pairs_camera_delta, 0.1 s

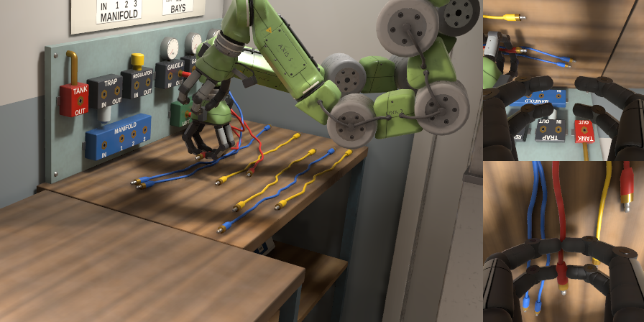R -81 -8 1691, -9 94 32, 88 23 -42, 0, tips 18 -9 129, 18 6 130, -18 9 128, -18 -14 129. L -99 -115 1490, -45 76 47, -45 26 -86, 23, tips 19 19 131, 18 -19 131, -18 -20 131, -18 20 131. Base. Camera 589, 9 -94 -32

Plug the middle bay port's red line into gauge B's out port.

R: position x=+8 y=-57 z=+9 rotation rx=-0.9 ry=+6.5 rz=+1.0 thumb thumb_x=+0 thumb_y=+19 thumb_z=-14 index index_x=+0 index_y=-28 index_z=-24 middle middle_x=+0 middle_y=-25 middle_z=-20 ring ring_x=+0 ring_y=+28 ring_z=-20 | L: position x=+0 y=+0 z=+0 grip=+1 thumb thumb_x=-1 thumb_y=+0 thumb_z=+0 index index_x=+0 index_y=-1 index_z=+0 middle middle_x=+0 middle_y=-1 middle_z=+0 ring ring_x=+0 ring_y=+1 ring_z=+0 | base forward=+0 left=+0 turn_left=+0.0
